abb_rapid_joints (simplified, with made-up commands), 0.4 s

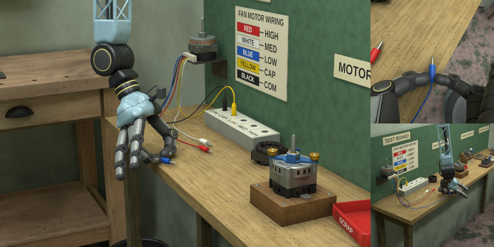R joints 2 77 -6 109 -115 32 -81, 569 -222 6, 9 -57 -82, -97 -23 5, 6, tips 0 -16 156, 30 119 162, 0 13 159, -30 114 165. Torso joints 845. Camera -238 -1357 522, 59 76 -29, 78 -62 -3
MoveAbsJ [2.0,77.2,-5.6,109.4,-114.6,31.9,-80.6], v10, fine, tool0;
g_MoveTo 6.3;
Set_thumb [0.0,-16.2,156.5];
Set_index [30.3,118.8,162.2];
Set_middle [0.0,13.5,158.6];
Set_ring [-30.3,114.4,164.7];
Set_torso [845.2];

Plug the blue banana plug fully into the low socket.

MoveAbsJ [1.8,76.4,-5.9,110.1,-114.3,31.7,-81.0], v30, fine, tool0;
g_MoveTo 0.0;
Set_thumb [0.0,-13.7,156.3];
Set_index [30.3,119.0,162.5];
Set_middle [0.0,10.1,157.8];
Set_ring [-30.3,115.1,164.6];
